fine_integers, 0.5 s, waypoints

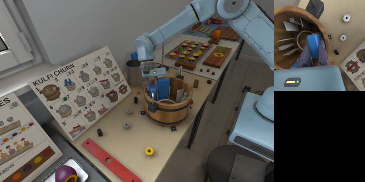R 543 304 156, -36 35 -86, 70 71 0, 23. Base. Camera 240 742 564, 52 -59 -62, -78 -62 -6
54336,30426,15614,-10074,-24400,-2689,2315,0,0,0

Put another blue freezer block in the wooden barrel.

54325,30320,14103,-10089,-24395,-2681,33,2,-5,0
